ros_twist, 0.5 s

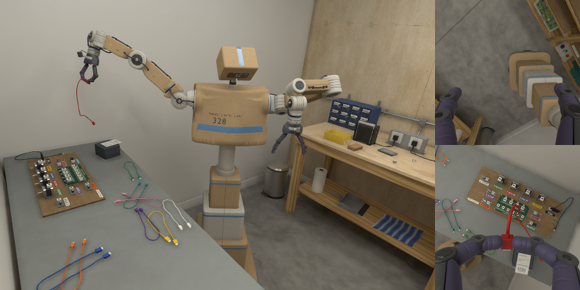R 20 -771 512, 33 -20 -92, -53 -85 0, 10, tips 0 -14 129, 0 13 130. L 316 261 293, 0 0 -100, 0 -100 0, 126, tips 0 75 146, 0 -74 147. Base. Camera 1534 -167 814, -92 6 -38, 4 100 6

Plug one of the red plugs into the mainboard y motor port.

right_twist: {linear: {x: -0.004, y: 0.001, z: 0.001}, angular: {x: 0.00, y: 0.00, z: 0.00}}
right_gripper: {position: 0.000}
right_thumb: {thumb_x: 0.000, thumb_y: 0.000, thumb_z: 0.000}
right_index: {index_x: 0.000, index_y: 0.000, index_z: 0.000}
left_twist: {linear: {x: -0.003, y: 0.001, z: 0.001}, angular: {x: 0.00, y: 0.00, z: 0.00}}
left_gripper: {position: 0.126}
left_thumb: {thumb_x: 0.000, thumb_y: 0.000, thumb_z: 0.000}
left_index: {index_x: 0.000, index_y: 0.000, index_z: 0.000}
cmd_vel: {linear: {x: 0.001, y: 0.000}, angular: {z: 0.002}}
